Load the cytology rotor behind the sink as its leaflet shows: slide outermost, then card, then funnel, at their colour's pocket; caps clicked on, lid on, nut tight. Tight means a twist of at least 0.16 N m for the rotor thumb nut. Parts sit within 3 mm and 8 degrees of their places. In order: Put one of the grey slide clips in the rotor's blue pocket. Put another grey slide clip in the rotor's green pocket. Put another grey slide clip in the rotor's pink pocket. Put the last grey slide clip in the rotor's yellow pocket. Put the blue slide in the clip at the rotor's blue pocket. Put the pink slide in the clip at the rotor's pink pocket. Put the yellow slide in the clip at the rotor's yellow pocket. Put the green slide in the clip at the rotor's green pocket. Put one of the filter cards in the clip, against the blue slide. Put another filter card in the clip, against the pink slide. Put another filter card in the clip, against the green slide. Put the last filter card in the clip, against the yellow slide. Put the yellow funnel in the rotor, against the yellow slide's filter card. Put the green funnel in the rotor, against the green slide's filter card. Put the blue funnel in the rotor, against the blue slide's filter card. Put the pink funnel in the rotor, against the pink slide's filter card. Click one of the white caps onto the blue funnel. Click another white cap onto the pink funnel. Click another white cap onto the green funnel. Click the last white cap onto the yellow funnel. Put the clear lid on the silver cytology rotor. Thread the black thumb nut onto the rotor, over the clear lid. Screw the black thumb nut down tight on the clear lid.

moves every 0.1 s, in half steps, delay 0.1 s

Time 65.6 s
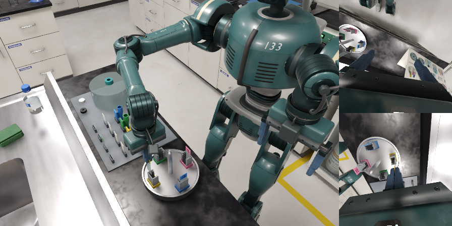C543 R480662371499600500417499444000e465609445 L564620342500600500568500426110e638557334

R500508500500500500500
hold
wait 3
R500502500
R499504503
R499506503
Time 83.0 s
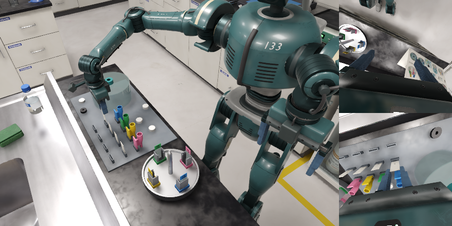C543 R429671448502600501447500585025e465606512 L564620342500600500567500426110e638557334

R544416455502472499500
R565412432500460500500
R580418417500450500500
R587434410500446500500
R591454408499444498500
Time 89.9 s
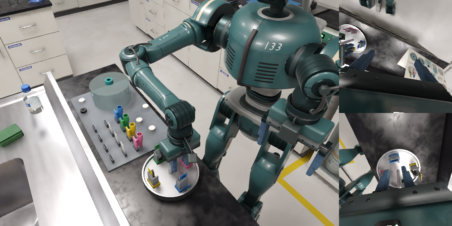C543 R502663371499600500413499450037e467609440 L564620342500600500568500426110e638558334

R426468573502550499500
R416490583502558499500
R409500587500562500500
R409500587501562502500e476490609
R412500588503560501500
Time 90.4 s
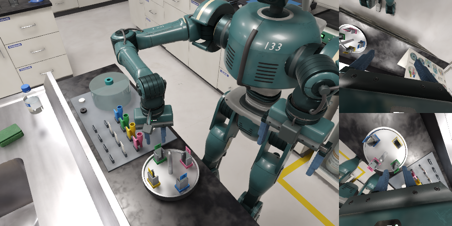C543 R480657393499600500400499500037e458607467 L564620342500600500568500426110e638558334

R412500588502560499500
R410502589500560500500
R409508587500562500500
R409522587500562500500
R412538585500560500500
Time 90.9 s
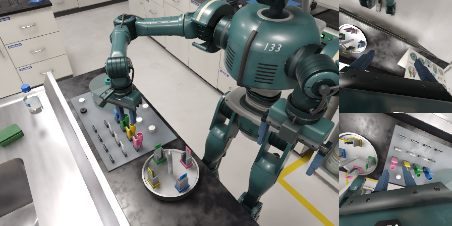C543 R455658417500600500417500556037e459607495 L564620342500600500568500426110e638558334

R422552578500554500500
R435562564500544500500
R455562543501530502500e508506518
R476552523501516502500
R490534508
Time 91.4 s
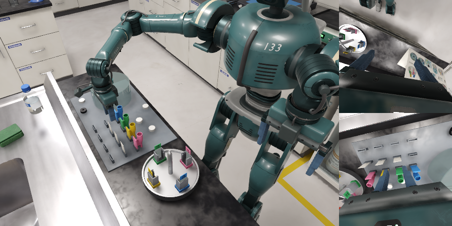C543 R437673435500600500446500584037e462609505 L564620342500600500567500426110e638557334

R499520503
R502506499500500500500
hold
hold
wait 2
R498500497501498497500
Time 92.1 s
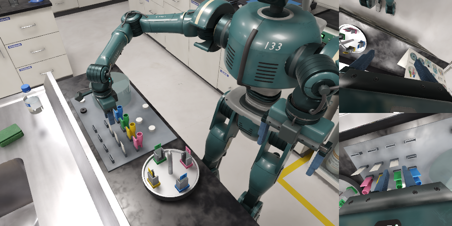C543 R437677435500600500447500585037e462610505 L564620342500600500568500426110e638557334

R499502494504498495500
R500506496
R500512500
R501518502
R500522500
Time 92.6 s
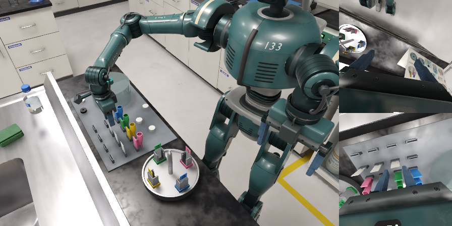C543 R437679435502600502447499585037e462611502 L564620342500600500568500426110e638557334

R500520500
R500514500
hold
hold
R500500500500500500463
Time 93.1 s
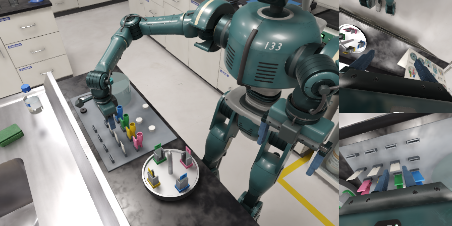C543 R437683435502600502447499585037e462612502 L564620342500600500568500426110e638557334

hold
hold
hold
hold
hold
R500476500
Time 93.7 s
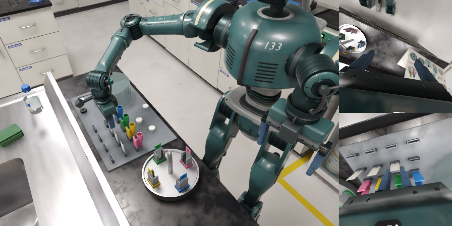C543 R437683435502600502447499585025e462612502 L564620342500600500568500426110e638557334

R500448500
R504432500500494500500
R510428494500486500500
R525420484500466500500
R542418472502444499500
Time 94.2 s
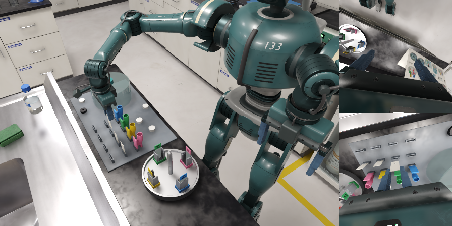C543 R439667434501600502440500580025e462607503 L564620342500600500568500426110e638557334

R556436464502426499500
R564462460502416499500
R567484456499412498500e489492465
R567494456499410498500e490496462
R567500456499410498500e491500455
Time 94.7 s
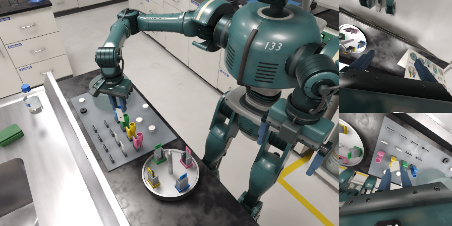C543 R455655423500600503401499517025e459605495 L564620342500600500568500426110e638557334

R569502455499410498500e491500455
R567502456499412498500
R567498456501412497500
R568500458501410497500
R568500458499410498500
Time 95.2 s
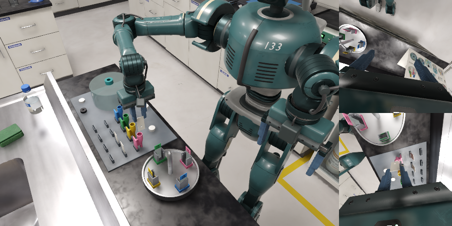C543 R474655410498600503423500436025e457605480 L564620342500600500568500426110e638557334

R567500456499412498500
R567500456499412498500
R567502456499412498500
R567502456499410498500e510496432
R567510456501412497500
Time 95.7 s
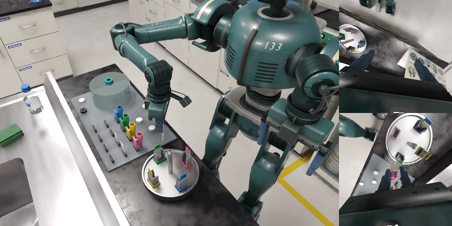C543 R493655398497600501498501400025e459606461 L564620342500600500568500426110e638557334

R562522459501420497500
R549538468499438498500
R532548480499456498500
R517540490499476498500
R505524497
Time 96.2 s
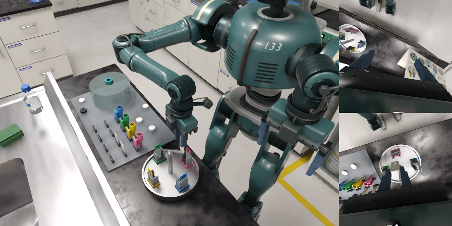C543 R506664390498600501555502417025e463610450 L564620342500600500568500426110e638558334

R500510500
hold
hold
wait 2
R503500501
R506500503
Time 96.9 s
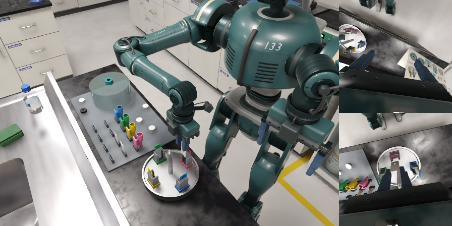C543 R506666390499600500556501417025e463611450 L564620342500600500568500426110e638558334

R509500504500498500500
R512502505497498499500
R512502505
R510500506
R506502503
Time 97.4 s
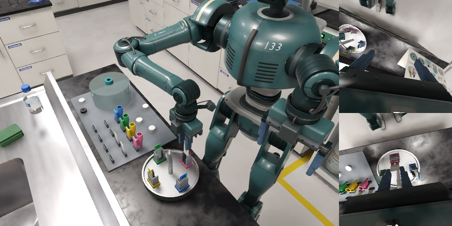C543 R509666391499600499556500417025e463612450 L564620342500600500568500426110e638558334

R503504501500498500500
R500506500
R500506500
R500508500
R500508500
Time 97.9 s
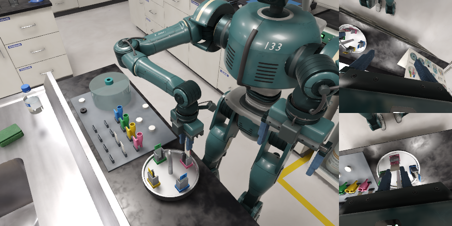C543 R509668391499600499557500418025e463612450 L564620342500600500568500426110e638558334

R500508500
R500510500
R500512500
R499512498
R499510498
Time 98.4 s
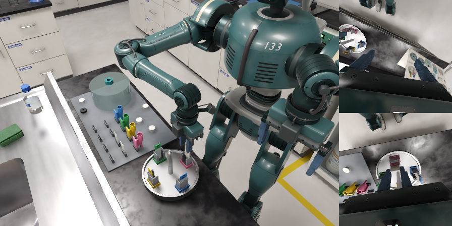C543 R509671391499600499557500418025e463614450 L564620342500600500568500426110e638558334

R500510500
R498512501
R498512501
R500510500
R500510500
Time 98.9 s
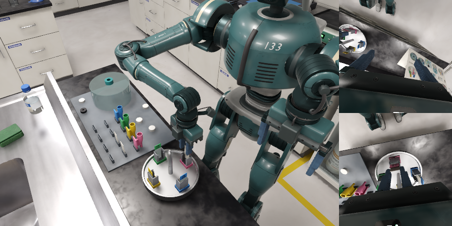C543 R509674391499600499557500418025e463615450 L564620342500600500568500426110e638558334

R500512500
R500512500
R500510500
R500510500
R500512500
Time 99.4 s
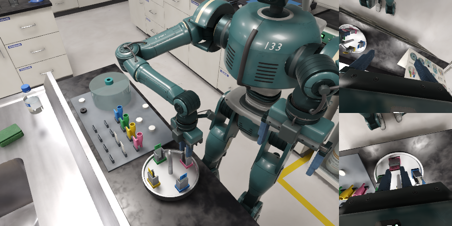C543 R509677391499600499557500418025e464617450 L564620342500600500568500426110e638558334

R500512500
R500508500
R500504500
hold
hold
R500500500500500500515
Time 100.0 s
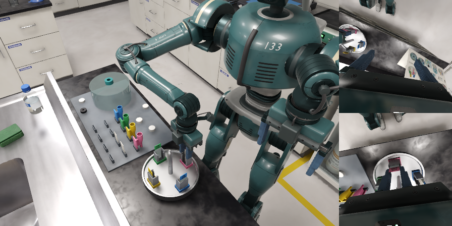C543 R509679391499600499557500418025e464618450 L564620342500600500568500426110e638558334

R500500500500500500508
hold
hold
hold
R500484500
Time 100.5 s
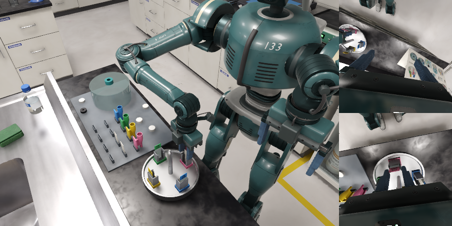C543 R509679391499600499557500418033e464618450 L564620342500600500568500426110e638558334

R500460500
R496450500
R490456503500500500504
R471472514500502500500
R445488528
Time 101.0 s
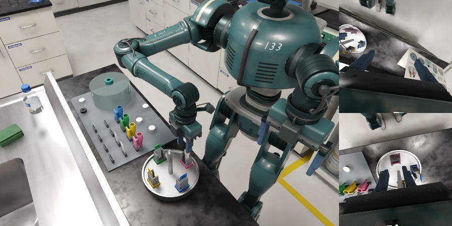C543 R506668392499600499557500418037e462612453 L564620342500600500568500426110e638558334

R418498538502502499500
R398500547
R388500553500502500500
R387500556500504500500
R387502556502504499500
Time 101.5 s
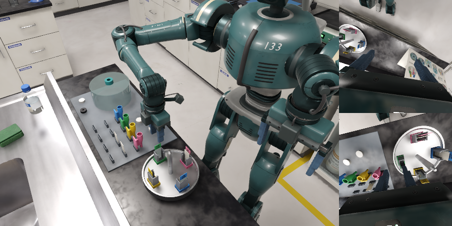C543 R479668406499600499555499416037e457610478 L564620342500600500568500426110e638558334

R386502554
R389506552500502500500
R393512550500502500500e508492551
R413526541e506496531
R439540530501502502500
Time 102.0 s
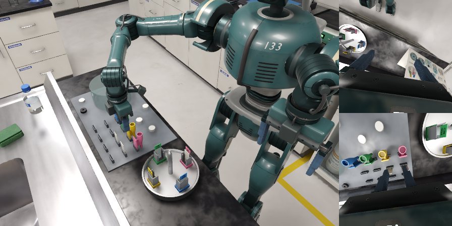C543 R449671420500600499553499415037e459608494 L564620342500600500567500426110e638557334

R466540517
R485526506
R498512501500500500500
R502504499
hold
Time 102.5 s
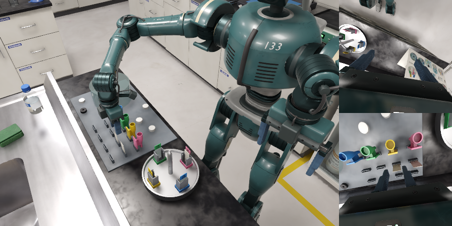C543 R445677422500600500553500415037e459610494 L564620342500600500568500426110e638557334

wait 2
R501506497
R500514496
R499522498
R500524500
R502520499
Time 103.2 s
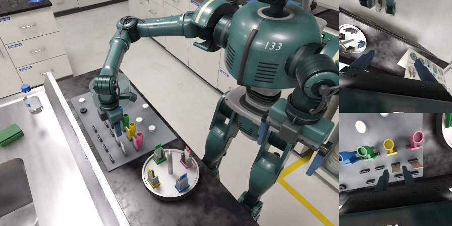C543 R445681422500600500553500415037e459612493 L564620342500600500568500426110e638557334

R499514498
R500506500
hold
R500500500501500502463
hold
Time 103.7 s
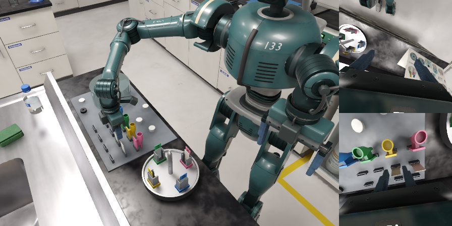C543 R445683421500600500553500415037e459612493 L564620342500600500568500426110e638557334

hold
hold
hold
hold
R500474500
R500448500
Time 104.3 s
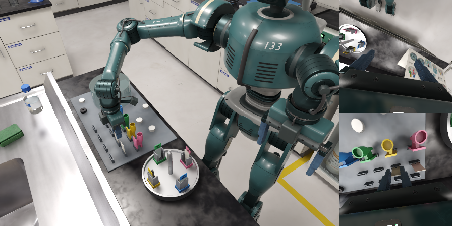C543 R445683421499600501553501415025e459612493 L564620342500600500568500426110e638557334

R502434499500502500500
R507428496502508499500
R523420485502526499500
R544418471500544500500
R565436457500564500500
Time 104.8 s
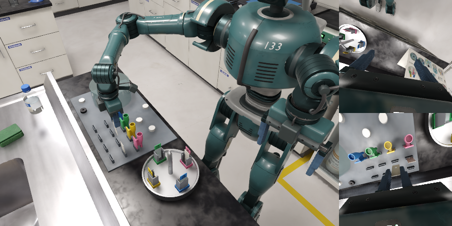C543 R449662419499600501540501408025e458605492 L564620342500600500568500426110e638557334

R578462447500580500500e491484448
R585484443500588500500
R587494442500590500500
R587500442500590500500
R585502443498588501500
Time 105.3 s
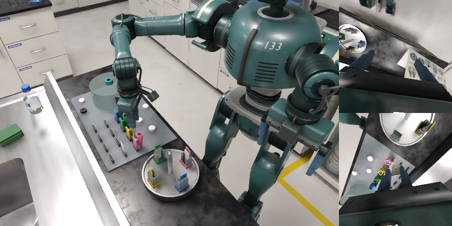C543 R471655404499600500464500407025e457604475 L564620342500600500568500426110e638557334

R577510450497580499500
R564522458497566499500
R542538472500544500500
R520548487500524500500
R507538496
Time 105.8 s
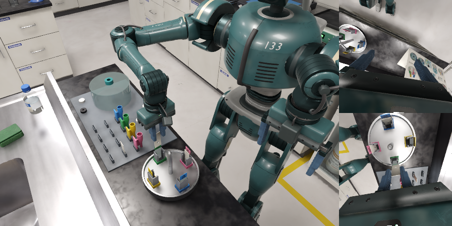C543 R488661393499600500418499442025e459609462 L564620342500600500568500426110e638557334

R503524501
R500510500
hold
hold
hold
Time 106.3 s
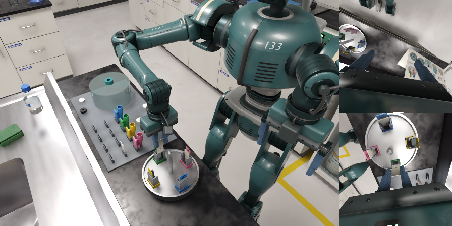C543 R488666393499600499417499444025e459610462 L564620342500600500568500426110e638557334

hold
R499500503
R497500506
R494502510501500502500
R494502510
R494502510503500501500e498494505
R496504509e499494503
